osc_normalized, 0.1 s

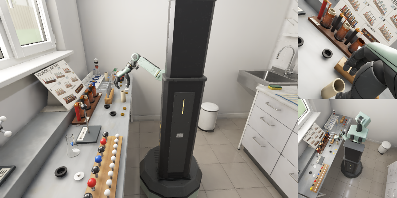R 204 415 146, 0 0 -100, -18 98 0, 56, tips 19 19 148, 31 93 150, 8 94 150, -13 48 80. Base. Camera -1045 278 627, 90 -6 -44, -6 -100 1

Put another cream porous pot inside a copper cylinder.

[0.000, 0.001, -0.018, 0.000, 0.000, 0.000, 0.03, 0.000, 0.000, 0.000, 0.000, 0.000, 0.000, 0.000, 0.000, 0.000, 0.000, 0.000, 0.000, 0.000, 0.000, 0.000]
